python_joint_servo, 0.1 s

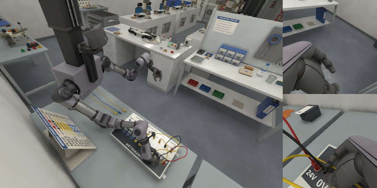R joints 37 -13 74 -39 -72 106, 714 -239 79, 70 22 -68, 12 -97 -19, 0, tips 13 37 124, 21 58 126, 5 45 63, -12 43 56, -28 40 51. L joints 32 37 132 42 -109 90, 522 324 267, 36 -59 -72, -71 -68 20, 11, tips 15 -28 124, 22 -65 126, 5 -44 74, -11 -40 66, -27 -37 60. Torso joints 338. Base. Camera 680 -587 936, -23 69 -68, 93 37 6
right.servo_j([0.639, -0.220, 1.299, -0.680, -1.249, 1.849])
right.gripper.move(0.000)
right.move_thumb(0.013, 0.037, 0.124)
right.move_index(0.021, 0.058, 0.126)
right.move_middle(0.005, 0.045, 0.063)
right.move_ring(-0.012, 0.043, 0.056)
right.move_little(-0.028, 0.040, 0.051)
left.servo_j([0.563, 0.641, 2.302, 0.729, -1.898, 1.576])
left.gripper.move(0.011)
left.move_thumb(0.015, -0.028, 0.124)
left.move_index(0.022, -0.065, 0.126)
left.move_middle(0.005, -0.044, 0.074)
left.move_ring(-0.011, -0.040, 0.066)
left.move_little(-0.027, -0.037, 0.060)
torso.move(0.338)
base.move(0.000, 0.000, 0.000)

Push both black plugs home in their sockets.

right.servo_j([0.629, -0.220, 1.293, -0.685, -1.237, 1.855])
right.move_thumb(0.017, 0.057, 0.116)
right.move_index(0.019, 0.039, 0.117)
left.servo_j([0.561, 0.646, 2.305, 0.734, -1.897, 1.580])
left.move_index(0.022, -0.066, 0.126)
left.move_middle(0.005, -0.043, 0.074)
left.move_little(-0.027, -0.037, 0.059)
